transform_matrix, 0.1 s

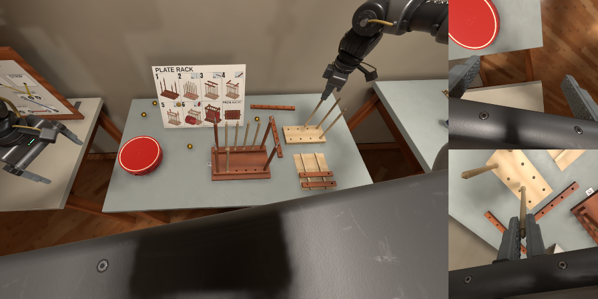R 551 -490 1063, 0 -1 -100, -79 62 -1, 9. L 401 380 1133, 0 0 -100, -87 50 0, 110. Base. Head -11 61. Camera 114 -12 1572, 47 -9 -88, -18 -98 0
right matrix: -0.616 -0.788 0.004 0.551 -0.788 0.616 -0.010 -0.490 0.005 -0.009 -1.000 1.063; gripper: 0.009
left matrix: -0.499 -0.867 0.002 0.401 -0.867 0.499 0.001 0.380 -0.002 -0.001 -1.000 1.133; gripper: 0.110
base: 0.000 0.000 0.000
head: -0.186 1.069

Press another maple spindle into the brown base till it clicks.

right matrix: -0.615 -0.788 -0.001 0.530 -0.788 0.615 -0.005 -0.439 0.005 -0.002 -1.000 1.062; gripper: 0.000
left matrix: -0.499 -0.867 0.003 0.402 -0.867 0.499 0.001 0.380 -0.002 -0.002 -1.000 1.133
